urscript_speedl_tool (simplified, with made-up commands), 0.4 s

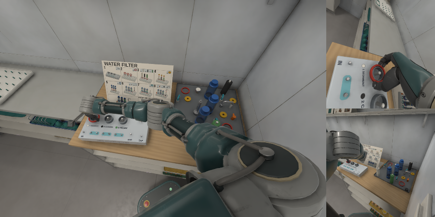R -408 647 380, 2 100 6, -83 -2 56, 57, tips 15 10 124, 23 82 126, 7 82 125, -10 43 56, -22 42 51. Base. Head -27 56. Camera 726, 0 83 56, 100 0 0

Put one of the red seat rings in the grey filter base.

speedl(in_tool([0.002, 0.000, 0.021, 0.00, 0.00, 0.00]), a=5)
rq_move(144)
set_thumb([0.000, 0.000, 0.000])
set_index([0.000, 0.000, 0.000])
set_middle([0.000, 0.000, 0.000])
set_ring([0.000, 0.000, 0.000])
set_little([0.000, 0.000, 0.000])
set_base([0.000, 0.000, 0.000])
set_head([0.00, 0.00])
